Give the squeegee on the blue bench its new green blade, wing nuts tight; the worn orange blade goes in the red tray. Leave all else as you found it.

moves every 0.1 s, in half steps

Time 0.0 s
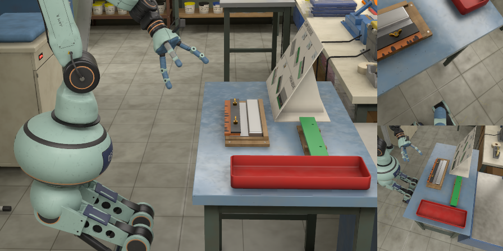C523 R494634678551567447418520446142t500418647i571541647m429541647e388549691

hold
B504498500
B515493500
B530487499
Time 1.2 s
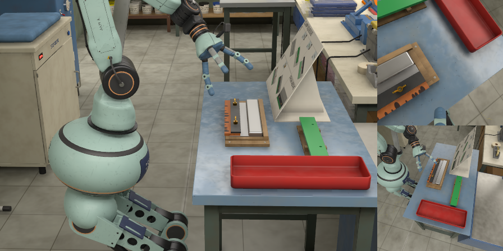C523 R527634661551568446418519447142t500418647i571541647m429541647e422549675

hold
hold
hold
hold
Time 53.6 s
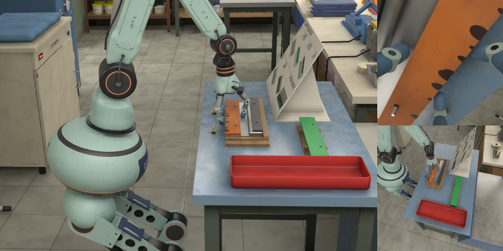C523 R530681698508600500400508506077t500454646i540523647m459524647e472552687

Rt500512500i490494500m510494500
Ri490494500m510494500
Rt500501500i499499500m501499500
Rt500506498i493494498m506495498
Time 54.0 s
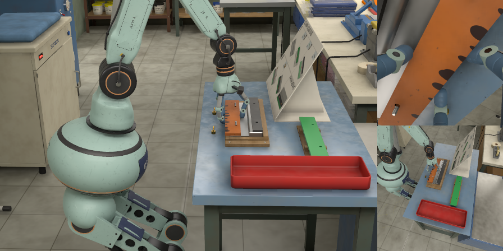C523 R531681698508600500400508506066t500458647i534521647m465521647e472552687

Rt500513496i486490495m514490495
Rt500518495i482487493m518488493
Ri486488495m514489495
Rt500520496i488486495m512487496
Rm509487497
Ri490485496m508486497
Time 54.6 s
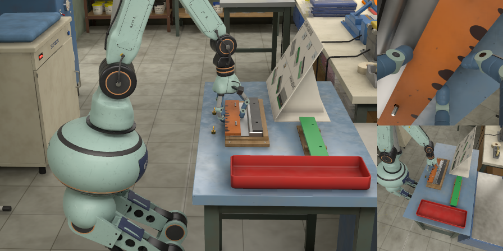C523 R530681698508600500400508506054t500458646i525519645m475519645e472552687

R500502500
R500494500i492484495m507485495
R500484500
R500476500t500521495i493484495m507485496
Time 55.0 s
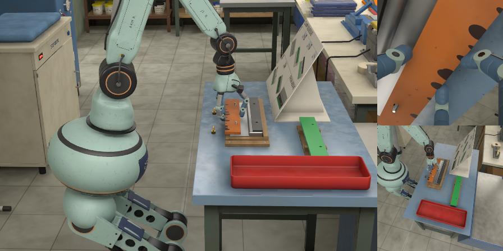C523 R530679698507600500400507506054t500457647i526518645m474518645e471551687

R500474500
R503474501i494484495m505485496
R502470499
R502462490500504500500
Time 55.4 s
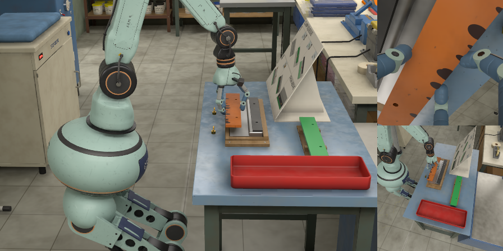C523 R530673698507600500400507506054t500457647i526517645m474517645e466550686

R502458475500510500500i486490494m514490494
R509470439500526500500
R514488403500542500500
R518498383501552502500
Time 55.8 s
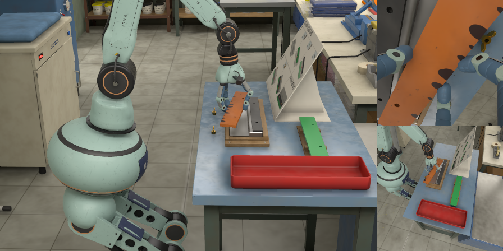C523 R533668682507600499404507529049t500458647i521518644m478519644e462549685

R523498379499554503500i493488496m508488496
R532498379498554501500
R544498382498552501500
R555500386498552501500i493487496m507487496
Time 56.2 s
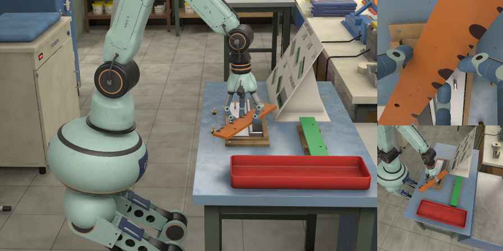C523 R540668657504600497423505564049t500458647i521518644m478519644e471551681

R559500391498552501500
R561500390500552500500
R563500389500550500500
R563500389498550501500
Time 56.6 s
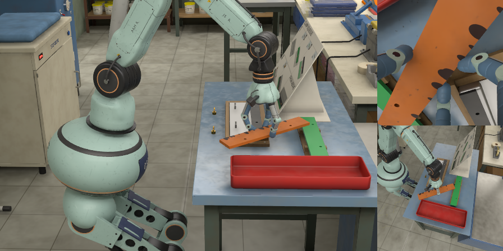C523 R553668633502600497452504588049t500458647i521518644m478518644e485559672

R563500389498552501500i494486495m507486495
R560500393499550498500
R560500393499550498500
R557500399500548500500
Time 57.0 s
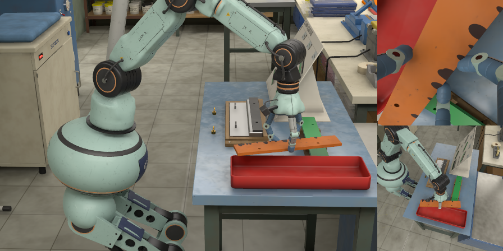C523 R566667610500600497488503599049t500458647i521518644m478518644e498571659

R549502411500540500500i494486496m506485496
R534512440497526499500
R517522470497514499500
R507516492i491489495m510490495
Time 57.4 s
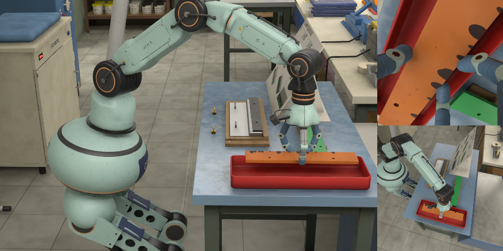C523 R572671599499600497506503600049t500458647i521518644m478518644e505583650

R502504499
hold
hold
R498514501
